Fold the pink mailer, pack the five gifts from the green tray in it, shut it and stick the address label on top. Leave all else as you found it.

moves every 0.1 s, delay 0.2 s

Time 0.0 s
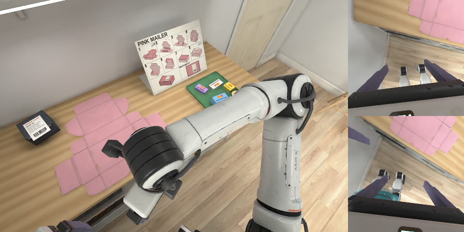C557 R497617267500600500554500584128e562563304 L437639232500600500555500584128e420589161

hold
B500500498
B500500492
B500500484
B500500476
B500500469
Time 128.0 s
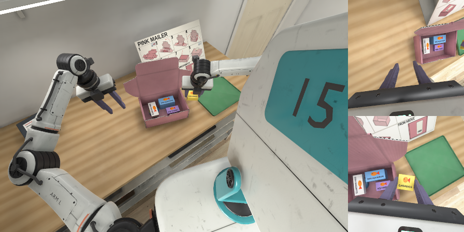C557 R529660386500593536600499503054e602579346 L445648354524597508592474530050e415610280

R459509486500485501500
R465518488500487501500
R480529493
R494536498500498500500e490516504
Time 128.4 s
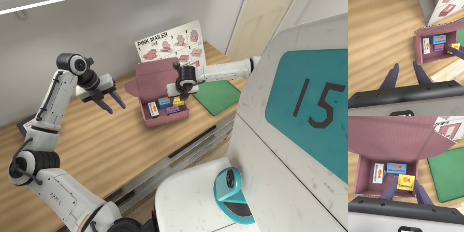C557 R512662380492593535597500525054e590582347 L445648354524597508592474530050e415610280

R500532500e495513503
R500521500e497509502
R500510500e499505501
Re500501500
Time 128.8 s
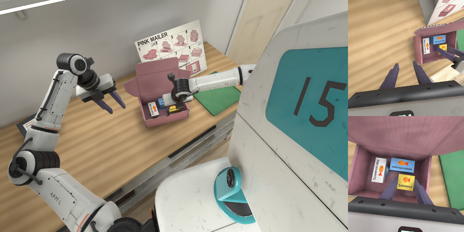C557 R507676378489593534595500531054e585588348 L445648355524597508592474530050e415610280

hold
hold
R500500500500500500511
hold
hold
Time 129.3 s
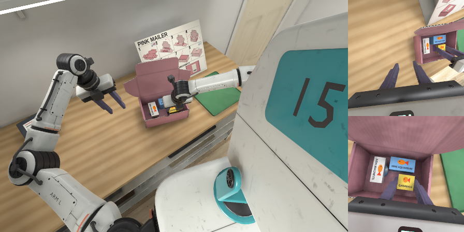C557 R507678378489593534595500531054e585590348 L445648354524597508592474530050e415610280

hold
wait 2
R500497500 L500500500501501500500
R500482500 L501498502502506501500
R501465500 L502495505504511502500
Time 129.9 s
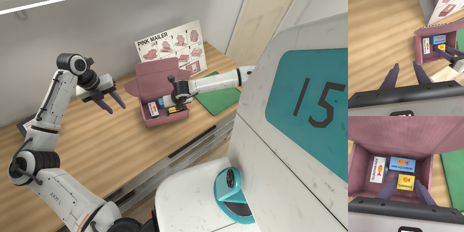C557 R507678378489593534595500531065e585590348 L445648354524597508592474530050e415610280

R506457502498503502500 L502493506505514503500
R511458504495506504500 L502494506505514503500
R515468506493509507500 L502494506504514503500
R518479507491512508500 L502494506504514503500e502494504
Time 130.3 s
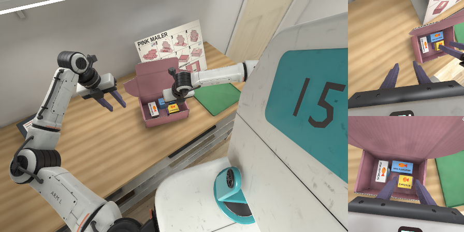C557 R508666378488594533596501529065e588584347 L446646356523597509596476515050e416609282

R521484508490513508500 L503494506505514503500e502494503
R520485508490513508500e515500501 L502494505505514503500e502495503
R518486508490512509500 L502494505505514503500
R517485508491512509500 L502494506505514503500
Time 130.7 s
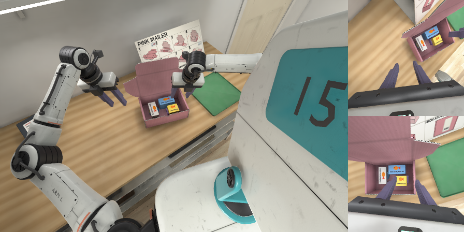C557 R515654381483596523598515512065e600582347 L447644359521597511598480493050e417607283

R515486507491513509500 L503494506505514503500
R512487507491513508500 L503494506505514503500
R510487507490512508500 L502494506505514503500
R508487507490512509500 L502494506504514503500
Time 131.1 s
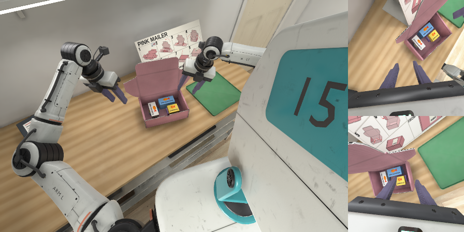C557 R523648385473595513595528490065e610583346 L448641361519597514594486470050e418606285

R507487507491512509500 L502494506504514503500
R507487507491513508500 L503494506505514503500
R506487506490513508500 L503494506505514503500
R506487506490512509500 L503494506505514503500
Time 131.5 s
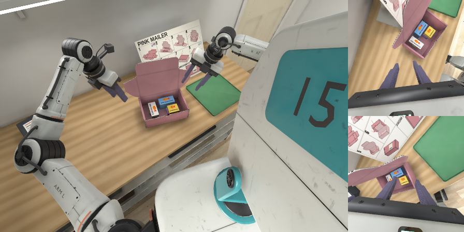C557 R527642388463593505587537468065e616585346 L449638364518597517586493450050e420604287

R507487507491512509500 L502494506505514503500
R507486508491512508500 L502494506505514503500
R506486508490513508500 L502494506505514503500
R506487507490513509500 L503494506504514503500
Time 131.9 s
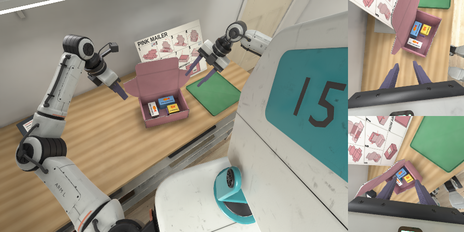C557 R529636391452588500574541446065e620587345 L450636367517596520573501432050e420604288

R506487507491512509500 L503494506504514503500
R507486508491512509500 L503494505505514503500
R506486508491513509500 L503494505505514503500
R506486508490513508500 L503494506505514503500
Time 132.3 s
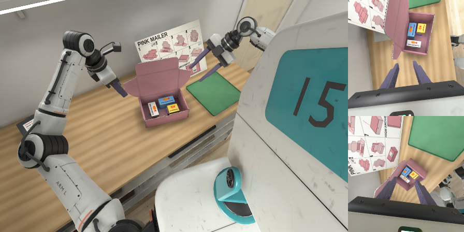C557 R532630394441581497557539428065e625589344 L451633369517596523556509418050e422602289

R507486509490512508500 L503494506505514503500e501493501
R506487508491511508500 L502494506504513502500e501494500
R504492505495507505500 L501496503503507501500e501497502
L501499501
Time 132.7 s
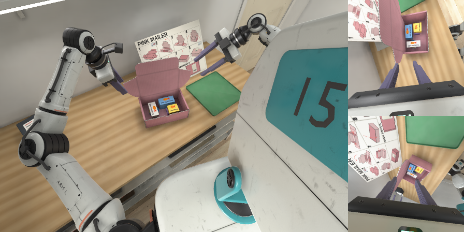C557 R535624398431572498537533413065e629591343 L452630372518595526537518409050e422601290

L500500500500500500500
hold
hold
hold
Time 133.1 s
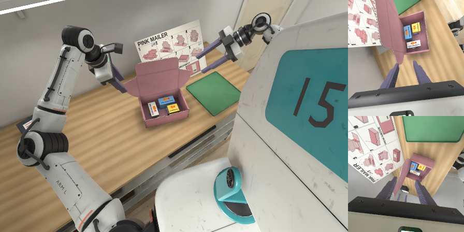C557 R536622400428569499530530409065e630591342 L452629373519594527531521407050e423600290

hold
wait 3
R495498503500500500493 L499503514500500500490
R491495507 L498507527
R489495509 L500514524
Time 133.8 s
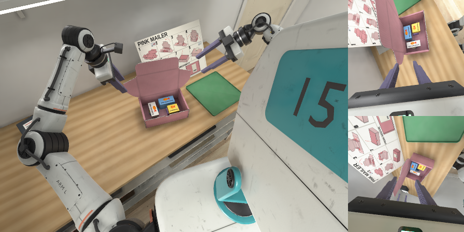C557 R536622400428569499530530409065e630591342 L452629373519594527531520407050e423600290

R489494509 L503521513
R489494508e485493504 L504524508
R490495508 L505523507
R495497506 L503514504
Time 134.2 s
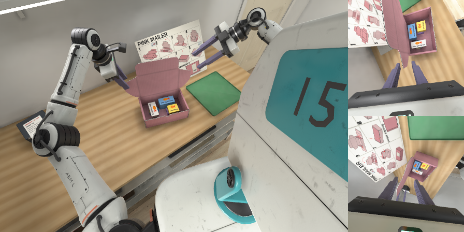C557 R531619403428569499530530409058e624590345 L453637382519595526530520407040e428601296

L501504501
hold
L500500500
R499500501 L500501499500500500460
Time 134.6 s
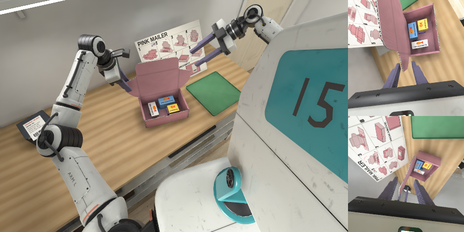C557 R529618405428569499530530409058e620588346 L454642383519595527531520407040e428605296

R492498502 L501501494501500501500
R484496502 L503501489502500501500
R480495502 L504501486502500500500
R480496502 L504502487502500500500
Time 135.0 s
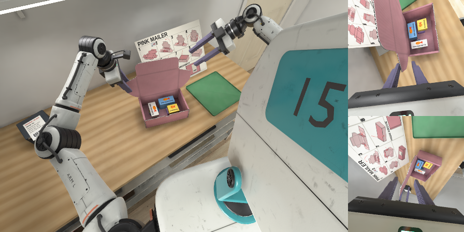C557 R527617406428569499530530409058e618588346 L454642382517594528530522407030e427605295

R474497497 L503501493
R467498490
R463499487 L500500499
R464500485
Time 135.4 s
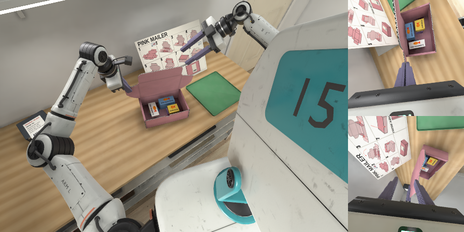C557 R518616405428569499530530409058e611587347 L456642377517594531531525408002e423608291

R472501482
R482504478
R495511474 L501500500
R504518471e527500495
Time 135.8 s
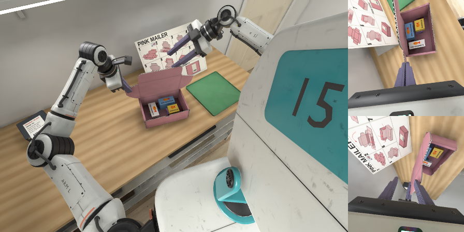C557 R502616397428569499530530410058e605585348 L456642377517594530531524408002e423607291

R507529474
R508536483499500498500
R522524500500501493500
R538505514501502488500
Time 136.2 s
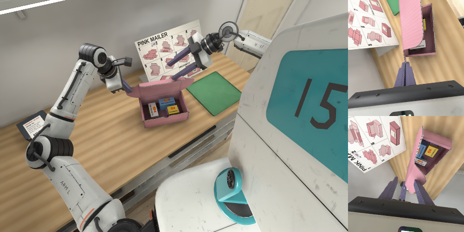C557 R503624386427568500529531409057e615586346 L456642377517593532530526408002e422608290

R545496520502503486500
R541498519502504484500
R532503515503504484500
R523506510503504484500e489481496
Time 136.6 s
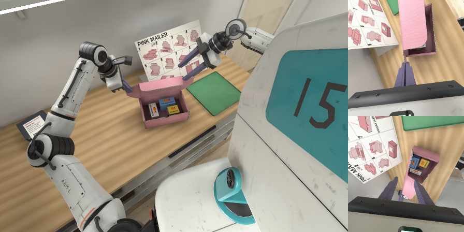C557 R518626392439579505529528409058e619584344 L456642377518594530530524408002e423608291

R518509507503504484500
R514511507503504485500
R507518507502503489500
R499524507501502493500
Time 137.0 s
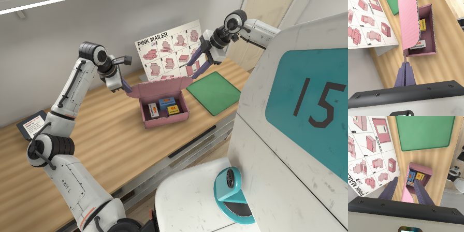C557 R527629396459591512530525408058e615577343 L456642377518594530531524408002e423608291

R494528507
R492526506
R495516504
R498505501
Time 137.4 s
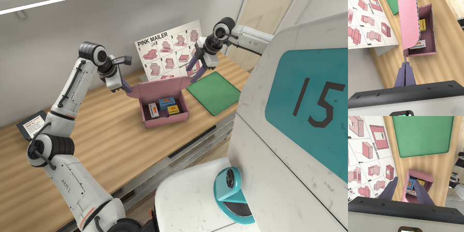C557 R527640399468594514530524408058e609577344 L456642377518594530530524408002e423608291

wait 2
R500500500500500500460
R500500500500500500460
R500500500500500500460
R500500500500500500460
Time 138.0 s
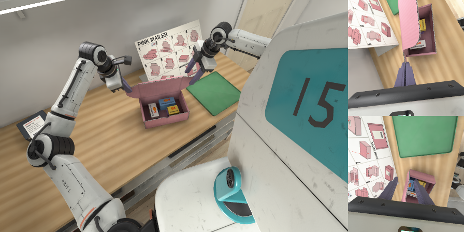C557 R526642400468594514530524408058e608579345 L456642377518594530530524408002e423608291

R500500500500500500472
hold
R500499499500501500500 L500500500501499500500
R500500497500507502500 L501501498501493498500
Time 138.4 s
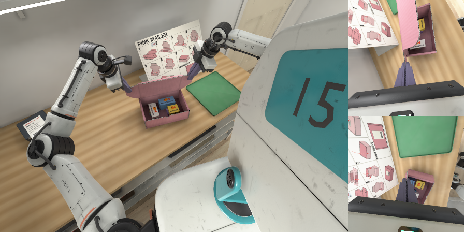C557 R526642400468594514530524408002e608579345 L456642377517594530531524408002e423607291

R499500495499514503500 L503502496501486497500
R499501494499517504500 L504501495502483496500
R499501494499518504500 L504502495502483496500
R499501494499518504500 L505502495502483496500e493502491
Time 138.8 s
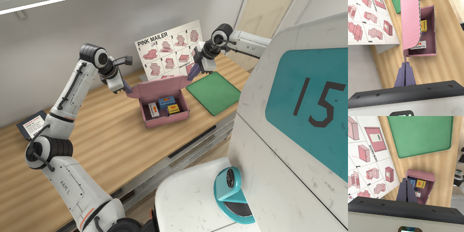C557 R526643398467593517520524405002e610578345 L456643376516593532541524412002e421608289

R499501494498518504500 L505501495501483495500e494501492
R499501494498518504500e501496498 L505501496501483495500e496501495
R498501494498518504500e499488494 L505502497501482495500
R497501494498517504500 L506501497502482496500
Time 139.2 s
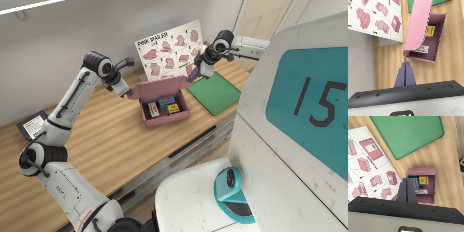C557 R526643396467591524492523403002e614575343 L458643374512591539564522426002e418610285

R497501494499517504500 L506501496502483496500
R497501493498518504500 L506502497502483496500
R497501493498518504500 L506502497502483495500
R496501494498517504500 L506502497502483495500
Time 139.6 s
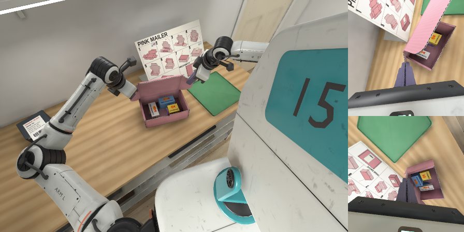C557 R525644394468589531465520408002e614571340 L460644372507590543582519447002e418610284

R496501494499517504500 L506501497502483496500
R496502494499517505500 L507502498503483496500
R496502494499517505500 L507502498503483496500
R495501494499518505500 L506502498503484496500
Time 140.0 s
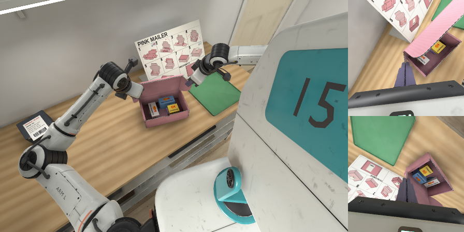C557 R524644391471588538441515420002e611566338 L463644371501589546595514471002e418611285

R495501494499517505500 L506502498503484496500
R496502494500517505500e492499501 L507503498505483496500
R496503494501517506500 L507504498506483496500
R496505493502516507500 L507505497507484496500
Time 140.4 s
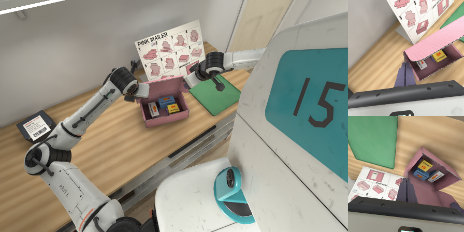C557 R522645388476586545422510439002e606562336 L465645370494587549599509496002e420613287

R496505493503515507500 L506505497509485496500
R496505492504515508500e489499500 L507505496509485497500e503505502
R497506492504515508500e491505505 L506506496510486497500
R500509492508510507500e492506505 L504509494512491500500
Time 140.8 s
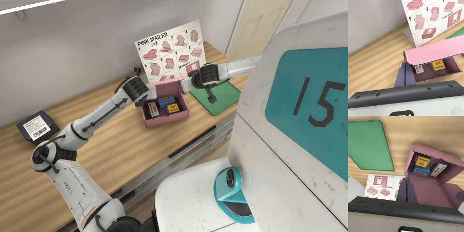C557 R520647386479581555409504459002e601560335 L469647369485582555598503522002e422615289

R503512491513504505500 L502513492515496503500
R504515490515502505500 L502515491517498505500
R504515491515501505500 L501515491517499505500
R504516492515501505500 L501515492517499505500
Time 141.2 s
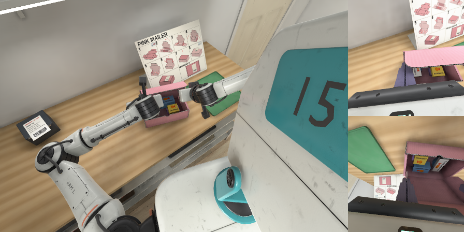C557 R520650382479570569404498472002e597562337 L471650366477571567594497534002e421620287

R503516493516501505500 L501515493517499505500
R503516494516501505500 L500516494517499505500
R502515495515500505500e478540515 L500515495516499505500e502519493
R501510497509500504500e490529510 L500509497510499503500
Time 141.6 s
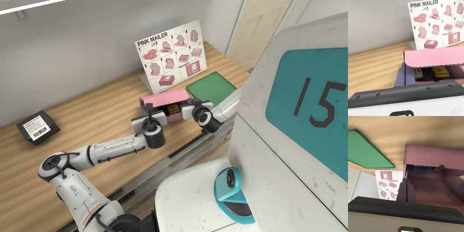C557 R521656379475551582404497472002e587570342 L472656363473552581594496534002e420629283

Re499511504
R501500500
L499499500
R501501500500500500536 L499500500501500500540
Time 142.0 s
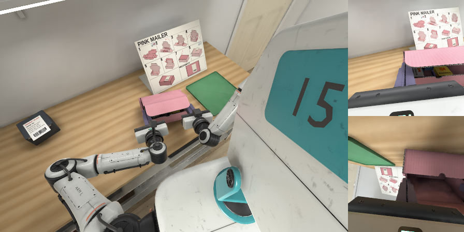C557 R521661377472534590404496471002e581582345 L473661361470535589594495534002e421634280

L499500500501499500540
L499500500501499500540
L499499501500499500540
L500500500500500500535
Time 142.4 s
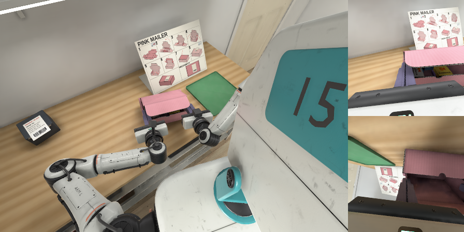C557 R521661377472534590404497471002e581582345 L473661361470535589594496533002e421634280

hold
R500499498499500500500 L501500498499500500500
R503496490493500498500 L504496490493500498500
R507493483487500496500 L505492481486500496500
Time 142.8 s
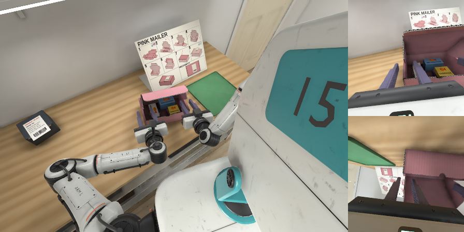C557 R522661377472534590404496472038e581582345 L473661361470534589594496534052e421634280

R511491484484500495500 L499491479483500495500
R515492490483500495500e537473489 L490492483483500495500
R519493497483500495500e541474486 L482492487482500495500
R521492501484500495500 L480491489483501496500
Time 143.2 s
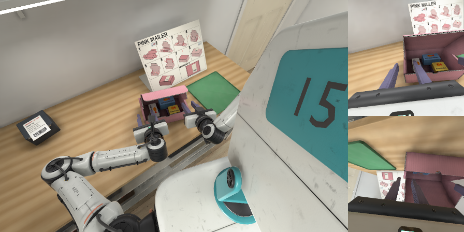C557 R525658371474549583404497472038e590574344 L474658354472551582594496534052e420631281

R520487501484499496500 L483487491485504500500
R516481501484497497500e549490483 L488483493488508505500
R509470500485493499500e550498483 L494481496492511509500
R503461500486490501500 L498481498496513511500
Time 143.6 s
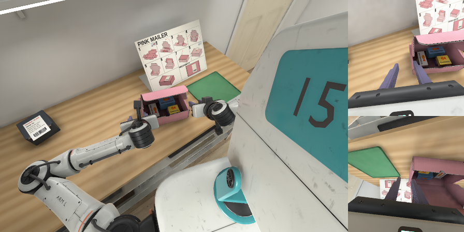C557 R533654371479570568404498472038e608564338 L466654349477570567595500532052e414621275

R499458501487489502500 L500481499498514511500
R496461505487488502500 L500481500498514511500
R490473517488488501500 L500481500498513512500e498484500
R484486530489489501500 L501481500498513512500
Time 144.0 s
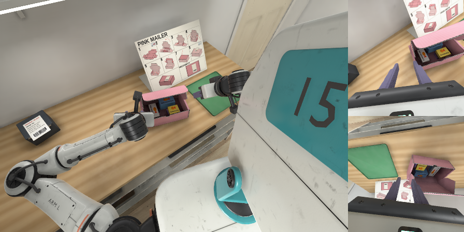C557 R536638372471582549408490461038e627564330 L465645348479573566598516513052e412614274

R481497538490491501500 L501482501498513511500
R479502542491491502500 L502482502498514511500
R479504543492492502500 L504483503498514511500
R479506542493492501500 L506484505498513511500
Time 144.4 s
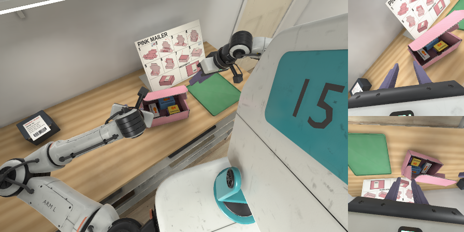C557 R529630383463589528416481450038e624569336 L465637348480571567594534492052e412608274

R475514535494494501500 L508485508498513511500
R470524527496496501500 L511487510498514511500
R468532517 L514488513498514511500
R468537509 L516490515499513512500
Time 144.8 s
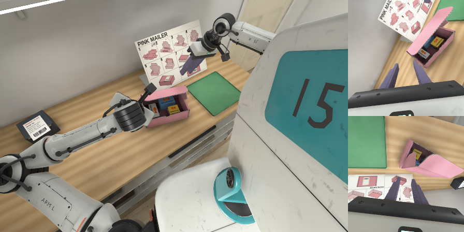C557 R520632398460590514422474443038e605579345 L467630349482571568585547474052e413604276

R468538505 L518491517499513512500
R468539504e470518502 L519490518498514511500
R470538503e470519501 L519490518498514511500
R474537501e473520500 L519491517499514511500
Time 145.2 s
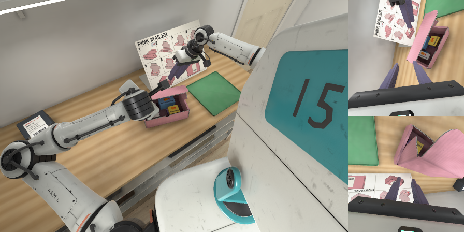C557 R504649404459591510423471442038e589588349 L474625357484570570565560454052e418600284

R480537498 L519491517499514511500
R485534495 L518490518498514511500
R492525493 L519490518498514511500
R497516492 L518491516499512510500
